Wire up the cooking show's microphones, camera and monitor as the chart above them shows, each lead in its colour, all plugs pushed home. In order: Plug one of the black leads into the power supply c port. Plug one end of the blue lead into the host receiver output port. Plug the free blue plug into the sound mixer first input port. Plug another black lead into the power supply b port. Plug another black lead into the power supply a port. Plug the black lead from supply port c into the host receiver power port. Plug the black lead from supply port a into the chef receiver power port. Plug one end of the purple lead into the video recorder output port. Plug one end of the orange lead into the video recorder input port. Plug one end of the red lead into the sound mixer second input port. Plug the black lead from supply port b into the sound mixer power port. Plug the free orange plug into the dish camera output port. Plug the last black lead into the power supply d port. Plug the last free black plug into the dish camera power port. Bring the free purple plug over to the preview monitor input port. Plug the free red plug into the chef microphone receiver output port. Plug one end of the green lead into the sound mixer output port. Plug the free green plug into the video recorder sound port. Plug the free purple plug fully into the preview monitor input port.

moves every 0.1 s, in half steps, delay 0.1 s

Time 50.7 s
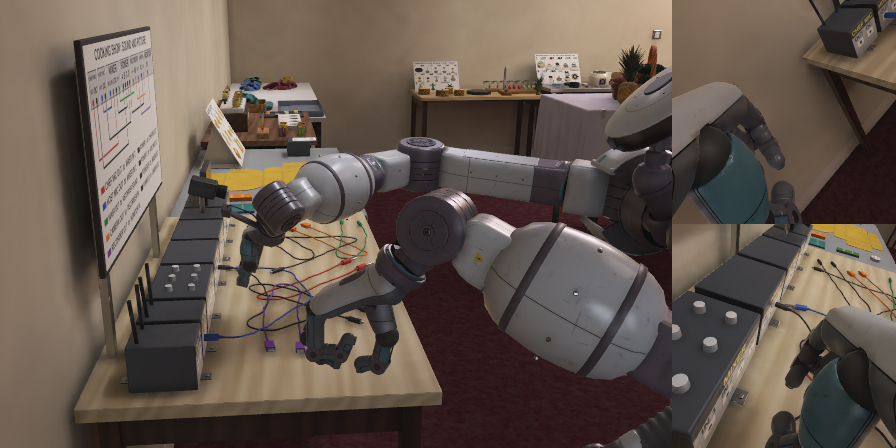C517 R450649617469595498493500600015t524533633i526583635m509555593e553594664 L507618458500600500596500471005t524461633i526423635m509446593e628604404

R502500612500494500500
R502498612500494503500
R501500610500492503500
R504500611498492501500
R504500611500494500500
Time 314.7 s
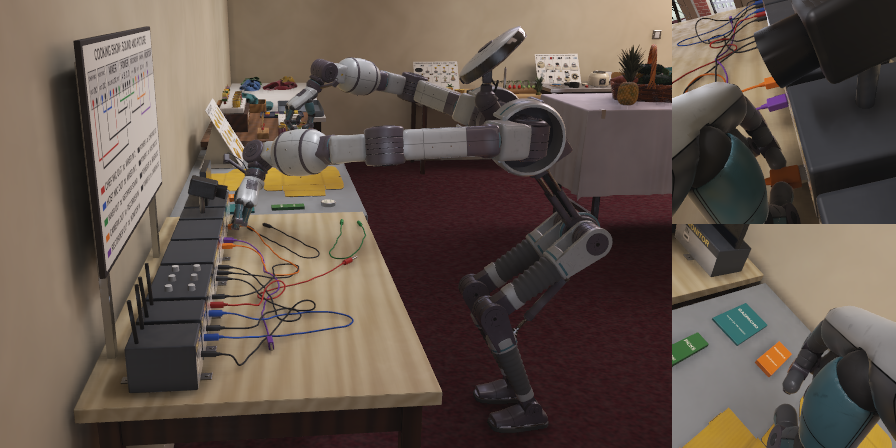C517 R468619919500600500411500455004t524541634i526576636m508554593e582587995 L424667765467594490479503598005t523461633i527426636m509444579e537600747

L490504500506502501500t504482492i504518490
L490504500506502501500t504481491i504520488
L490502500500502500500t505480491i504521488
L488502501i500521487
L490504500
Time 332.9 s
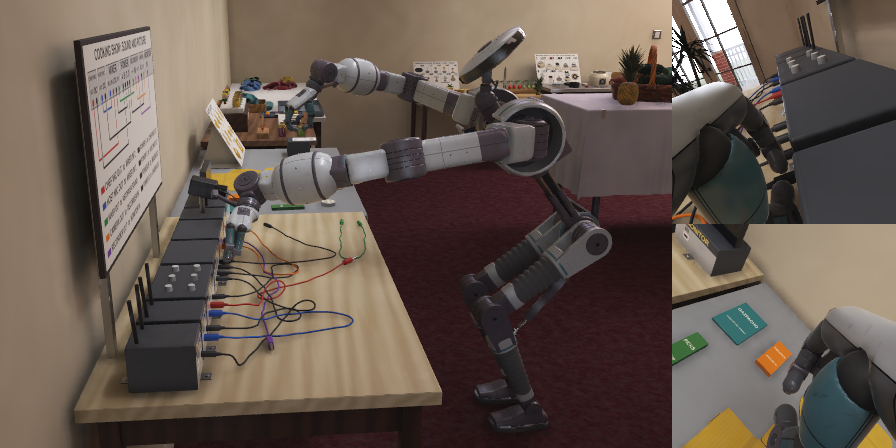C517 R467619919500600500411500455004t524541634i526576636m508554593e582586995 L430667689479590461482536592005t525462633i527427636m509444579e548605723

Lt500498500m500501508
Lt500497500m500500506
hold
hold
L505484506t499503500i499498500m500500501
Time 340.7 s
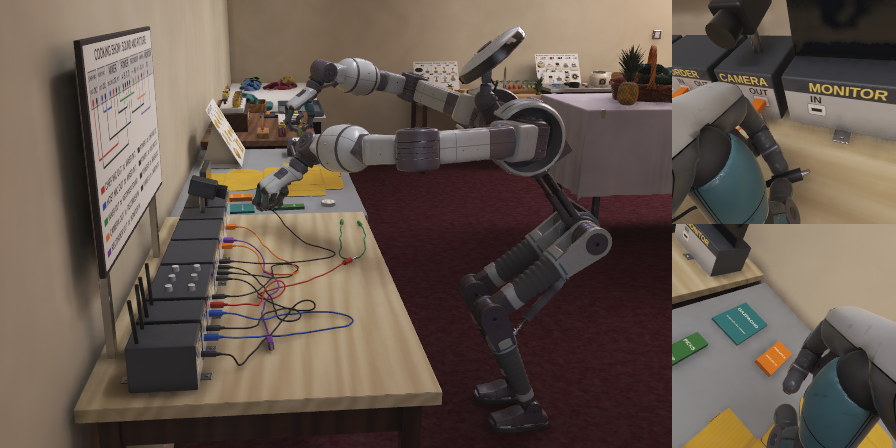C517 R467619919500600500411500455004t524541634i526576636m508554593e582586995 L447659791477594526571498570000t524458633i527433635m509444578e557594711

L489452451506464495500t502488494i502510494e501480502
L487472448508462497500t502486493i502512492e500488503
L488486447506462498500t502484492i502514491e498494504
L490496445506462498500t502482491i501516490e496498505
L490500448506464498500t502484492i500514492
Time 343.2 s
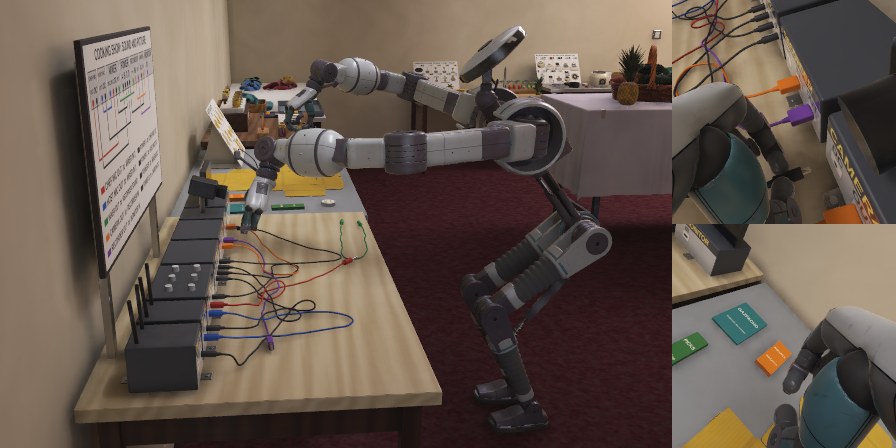C517 R467619919500600501411500455004t524541634i526576636m508554593e582586995 L432666754467593514487481597000t526457633i528432636m509444578e549599723

L484508499t501486493i502514492
Lt502484491i503515490
Lt501487493i499513492
Lt502491495i496509494m500499499
Lt502492496i500508495
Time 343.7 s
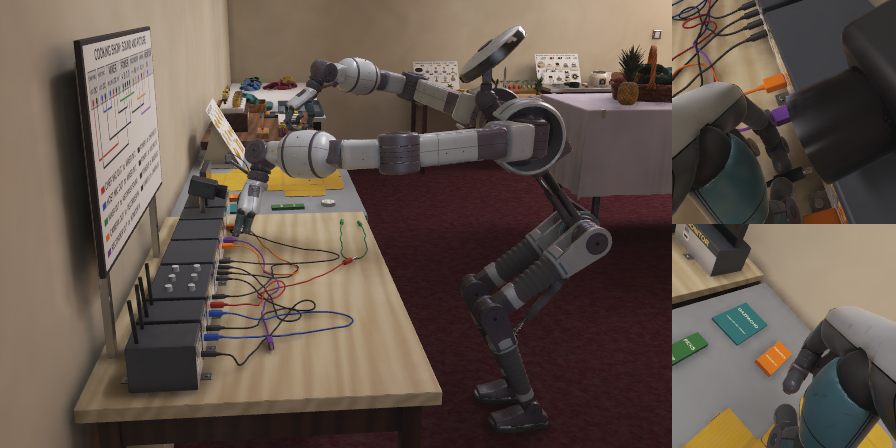C517 R467619919500600500411500455004t524541634i526576636m508554593e582586995 L428668754470594514486481597000t525457633i529432636m509444578e546601728

hold
Lm500501501
L494500499500498500500
L489500498
L487500499
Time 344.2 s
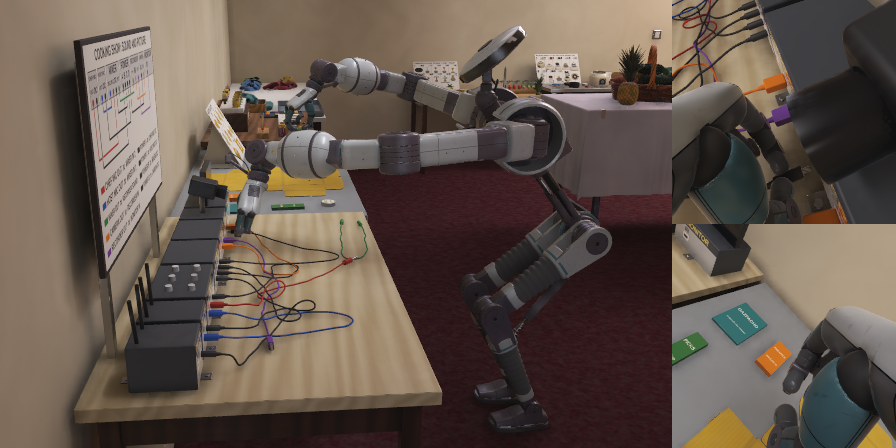C517 R467619919500600500411500455004t524541634i526576636m508554593e582586995 L428668753470594514486481597000t525457633i528432636m509444578e546601728

L487500499
L490500500
L492500499501498502500
L492502499501496502500t502489495i501510494
L492502499500494500500t503487494i502512493
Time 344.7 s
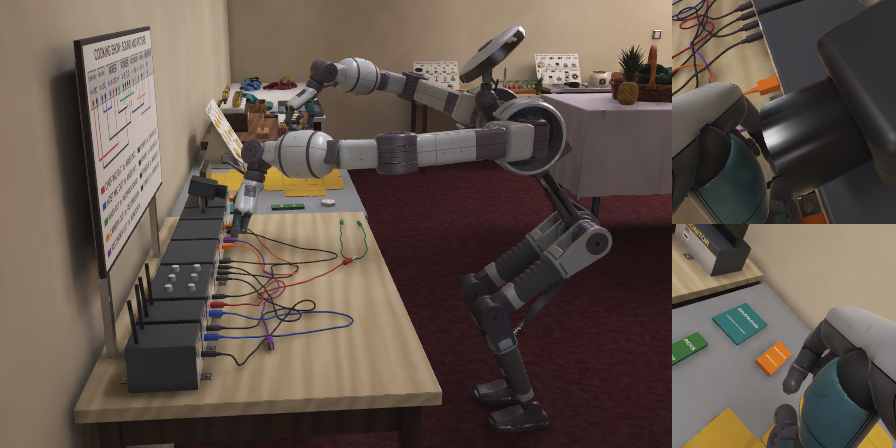C517 R468619919500600500411500455004t524541634i526576636m508554593e582586995 L426668753469594514485481597000t525457633i528432636m509444578e544601731

L492502499t503485493i502514492
L492502499500496500500t504483491i503516490
L491500501t504482490i500518487
L491500501500498500500t506481489i500519486
L492500499i503518488
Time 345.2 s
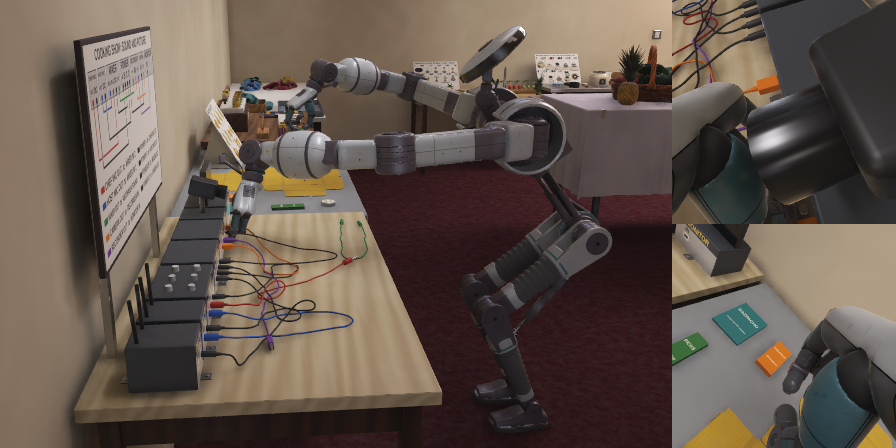C517 R467619919500600500411500455004t524541634i526576636m508554593e582586995 L424668753469594513482480596000t522456633i528432636m509444578e543602733

L492502499t507481490
L490502497
L489502498
L488500497
L488502497
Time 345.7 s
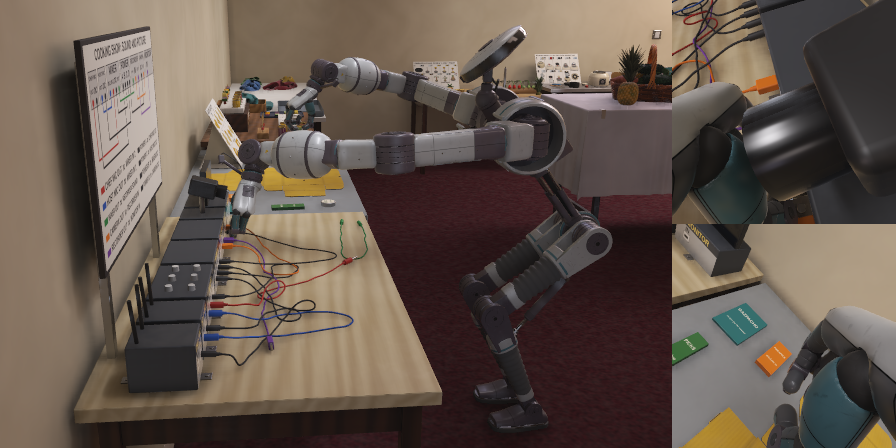C517 R468619919500600500411500455004t524541634i526576636m508554593e582586995 L424668754469594513481481596000t523456632i528432636m509444578e543602734

L488502497
L488502497
L489502498
hold
hold
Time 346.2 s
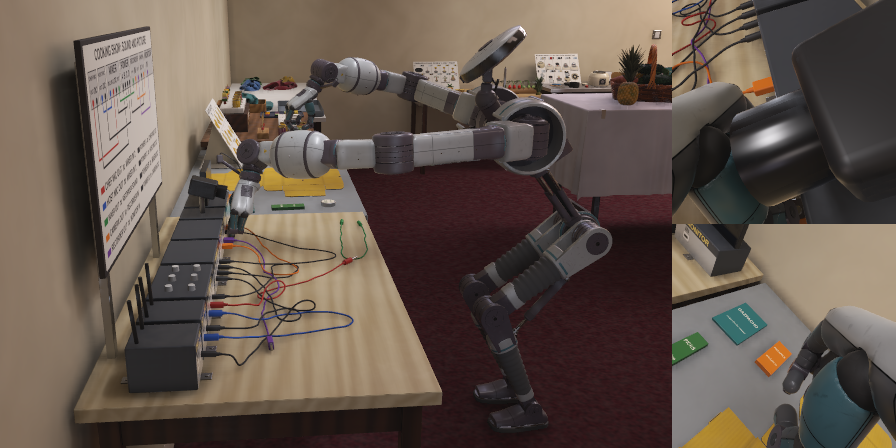C517 R468619919500600500411500455004t524541634i526576636m508554593e582586995 L423668753469594513481481596000t524456633i528432636m509444578e542602735

L500502500497504510500
L507502500496510518500
L507500500498508514500e522490459
L504500499500504507500
hold
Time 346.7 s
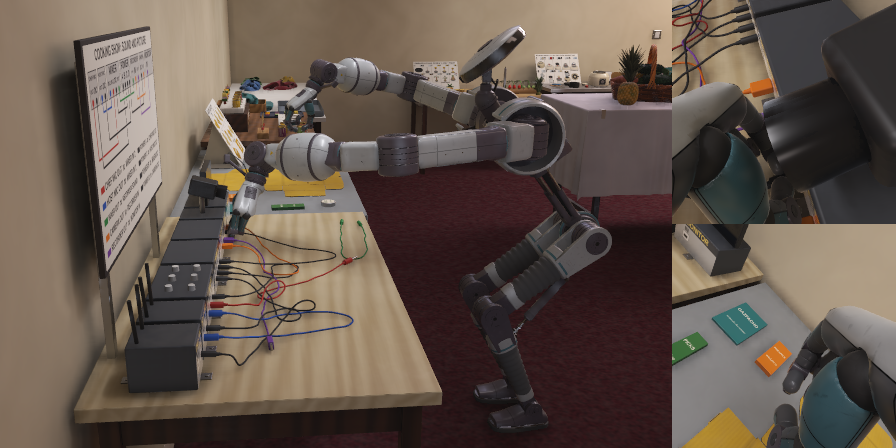C517 R467619919500600500411500455004t524541634i526576636m508554593e582586995 L423668753461591513487481597000t526457633i528432636m509444578e545602728

L503498500500500500500
Lt503485492i503514491
Lt501495498i501505498
L503498500t500501500i501500500
Li500499500
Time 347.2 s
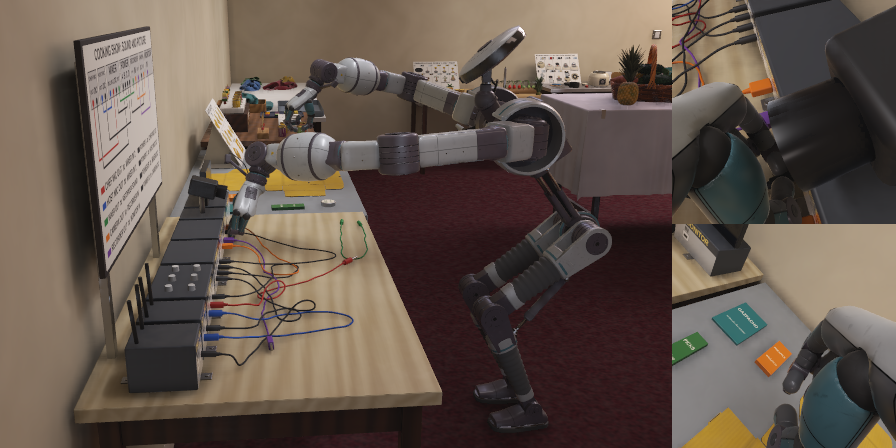C517 R467619919500600500411500455004t524541634i526576636m508554593e582586995 L423668753461591513488481597000t526457633i527432636m509444578e546601728

Lt500501500i500499500
Lt500501500i500499500
Lt500503500i500497500
Lt500507500i499491499m500501504
Lt499505500i498491499m500501507
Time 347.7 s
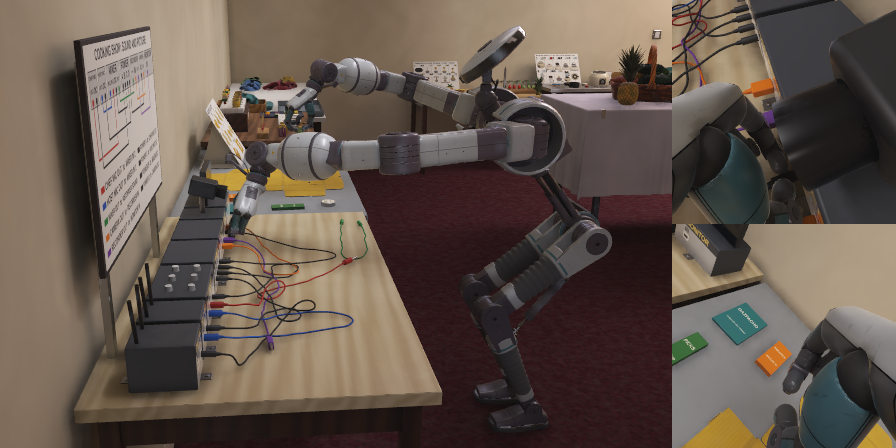C517 R467619919500600500411500455004t524541634i526576636m508554593e582586995 L423668753461591513488481597002t526460633i528429636m509444578e546601728

Lt499502500i499495499m500500507
Lt499498500m500500508
Lt499497500i500501500m500500507
Lm500500506
hold
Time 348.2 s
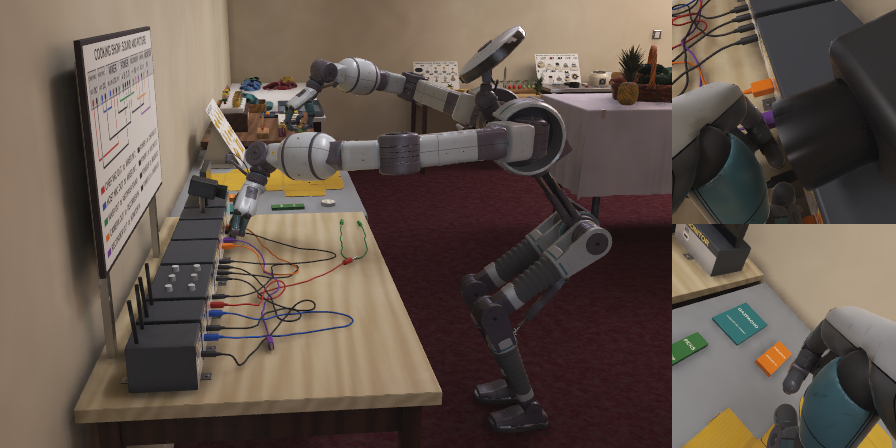C517 R467619919500600500411500455004t524541634i526576636m508554593e582586995 L423668753461591513488481597007t524461633i526423635m509446590e546601728

hold
R500504480t500496500i500503500 L506482498
R501510454497502500500t500493500i499507500 L515464494
R502516424496504498500t500490501i499509499 L529444492
R502518407495504496500 L542436489500504500500
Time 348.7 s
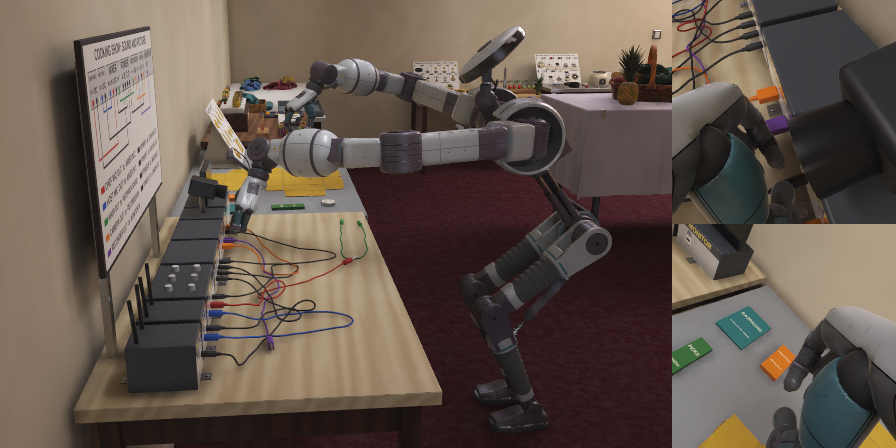C517 R467621913500600499410500455011t524536634i526581636m508554593e580586994 L426663753461591513488481597006t524461633i526423635m509445592e547599726

R502520394493504497500t500496500e452490468 L548430480500514497500e541462441
R501522393493506497500t500499499i500501500e453488465 L550436466498524494500e551458434
R503522392494506499500e449492460 L544446458497532492500
R503524392494504499500e451492459 L537458456497536492500
R503524392493504497500 L533466456497538492500
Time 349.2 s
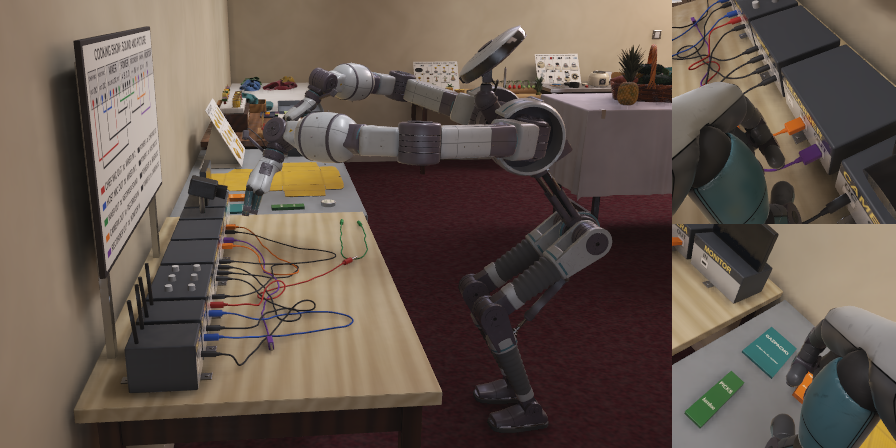C517 R468626886503600494409500460019t524531633i525586635m508554593e568584985 L437647746466592517505483599006t524461633i526423635m509445592e558591711

R503524392493506497500 L533472456497538492500
R502522390493506497500 L531468455496538495500
R503522392493504497500e447494444 L534474455495538494500e555486453
R503522392492504499500e448496442 L534478455495538494500
R503522392493504500500e449498440 L533480456495538494500
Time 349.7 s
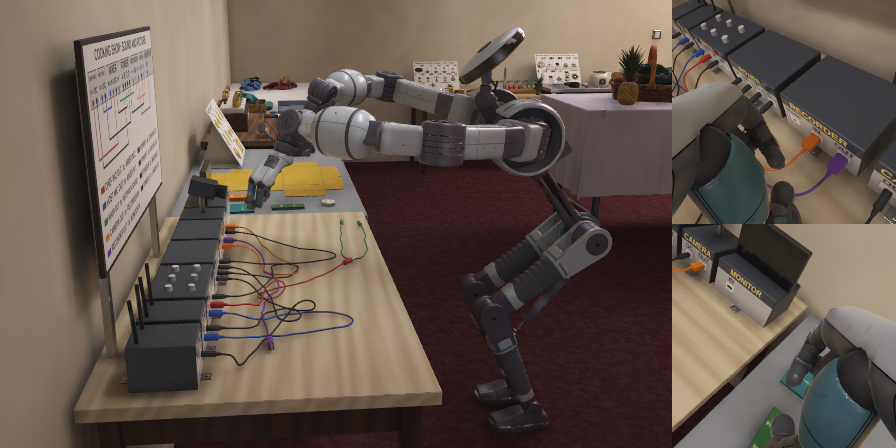C517 R469632857505599489407501464019t524531633i525586635m508554593e554583972 L446640735479595522537486592006t524461633i526423635m509445592e571588697

R503526392494504499500e449504436 L533484456495538496500
R500522391493506497500e451502432 L531480458495538496500
R503526392493506497500e452504431 L535486457495536496500
R503522392493506500500e455504429 L534482458493536497500
R503520392493504500500e456504423 L533480456493538497500
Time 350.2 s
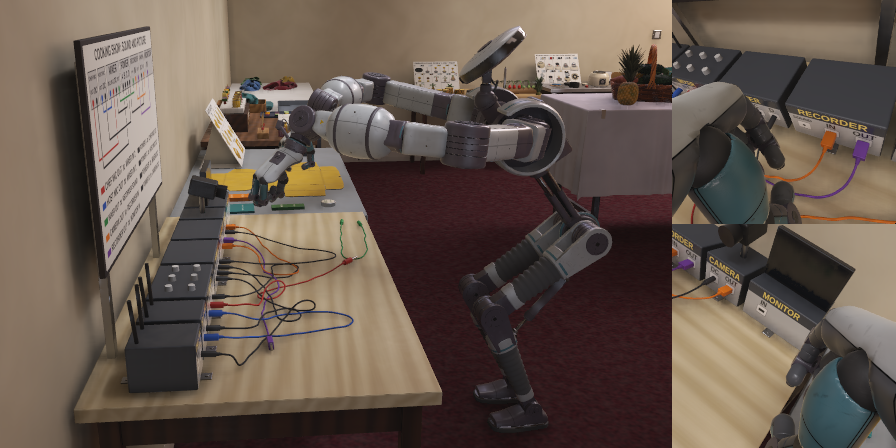C517 R469638829507598483405501468019t524531633i525586635m508554593e540583954 L455636724490597522565489575006t524461633i526423635m509445592e584587687

R504522393492504499500 L534480458493538497500
R503522392492506499500 L534480458493538497500
R503526392494506499500 L534484458493536497500
R503524392494504499500e467514413 L534482458494536499500
R503524392493504500500e471512412 L535484457493538500500
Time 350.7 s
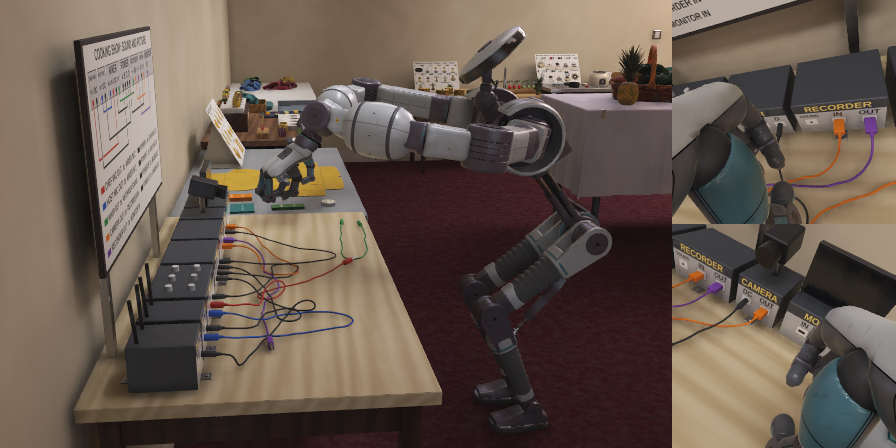C517 R470644801508597477404501472019t524531633i525586635m508554593e530586933 L464631712499599517586492550006t524461633i526423635m509445592e596588680

R503522392493506500500 L535482457493538500500
R504520390493506500500 L535480460493538500500
R504524393493506500500 L534482458494536502500
R502524394493506500500 L535484457494536502500e541500485
R503520402493504500500 L537482459494538502500
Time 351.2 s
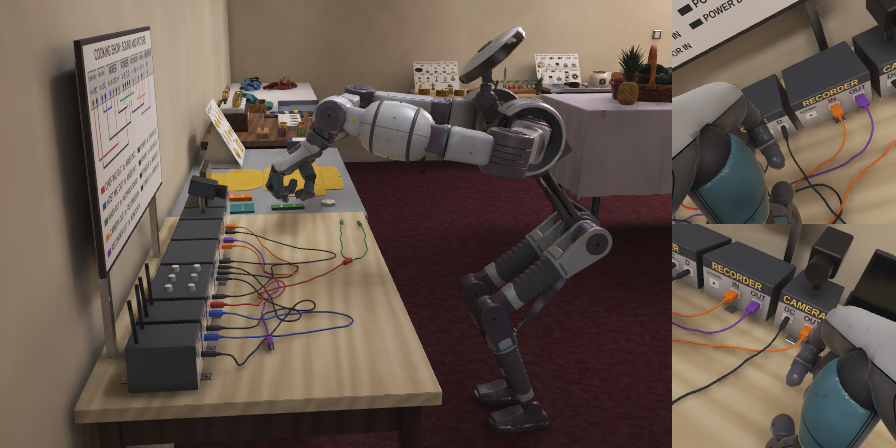C517 R470650773508595471403501477019t524531633i525586635m508554593e523590909 L474626701502599510598496519006t524461633i526423635m509445592e608590675

R504516413493504500500 L537478459492538503500
R503512436 L538478457492538503500
R501510457496502501500 L537478459494536502500
R499506478 L533480464495534504500
L528482470495530504500
